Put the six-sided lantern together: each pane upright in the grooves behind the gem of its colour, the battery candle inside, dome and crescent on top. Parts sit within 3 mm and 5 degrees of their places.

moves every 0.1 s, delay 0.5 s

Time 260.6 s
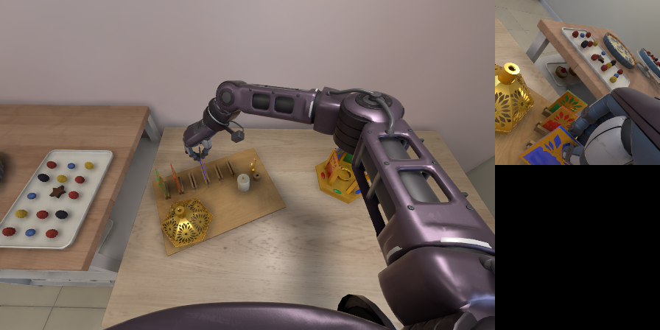C556 R469617337494600499402494482000t513533604i519545605m505545605r492534548l482535543e550563312 E500556

R550484496500515499500
R551487496499515499500
R552490496499516499500e535491464
R552492497500516499500
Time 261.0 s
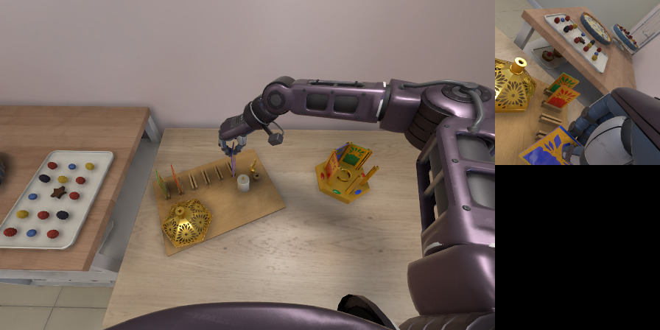C556 R492611336494600501400494506000t513533604i519545605m505545605r491535548l482535543e574555305 E500556

R552494496500516499500
R553496496500516499500
R554498496500516499500
R553499497500516499500e519501460
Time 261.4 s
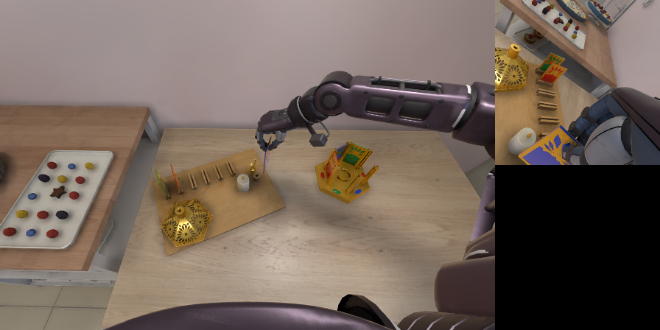C556 R515604334495600502405495530000t513533604i519545605m505545605r491535548l482535543e593549291 E500556

R553500497500516499500
R552500497500516499500
R552500497500516499500
R550500497500516499500
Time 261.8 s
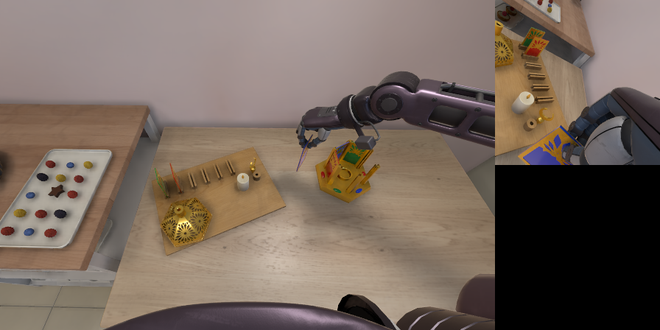C556 R541600332496600503417495555000t513533604i519545605m505545605r491535548l482535543e608548269 E500556

R545501497500517499500
R536503498500514499500
R524505499500507499500
R513504499500503499500
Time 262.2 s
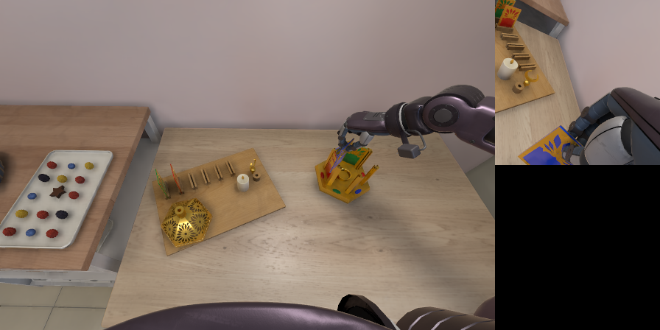C556 R562601331498600504431496572000t513533604i519545605m505545605r491535548l482535543e612550257 E500556

R504502500
R500500500
hold
Rt500510497i500496499r500501499
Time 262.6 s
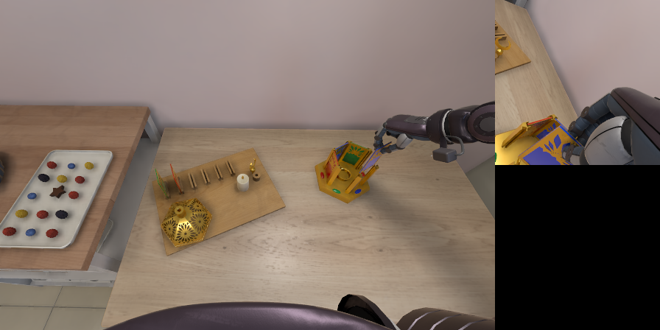C556 R582602330499600504449496586000t513533604i519545605m505545605r491535548l482535543e614551246 E500556

hold
hold
R498499500
hold
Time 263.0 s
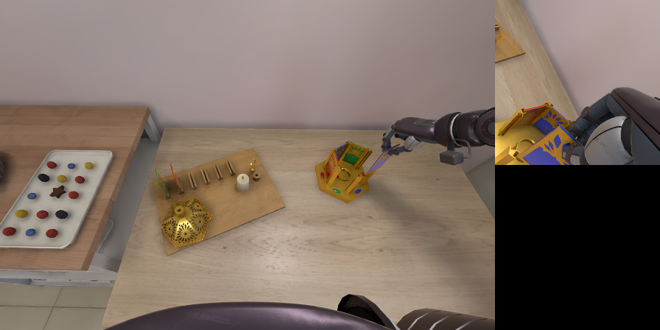C556 R586603329500600504451496587000t513533604i519545605m505545605r491535548l482535543e615552244 E500556

R498499501
hold
hold
R499502500500497502500
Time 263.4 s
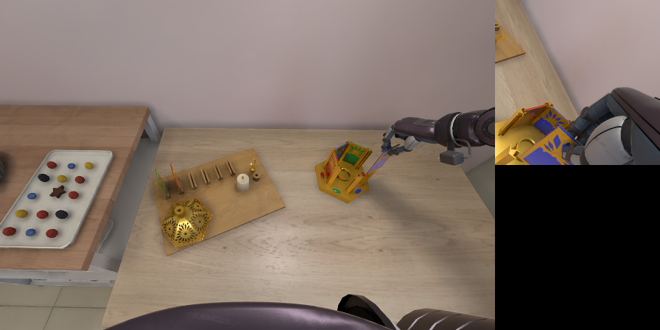C556 R586603329500600504451496587000t512533604i520545605m505545605r491536547l482535542e615552244 E500556

R499504501500495504500
R499505501
R498505500500499501500
R498505499
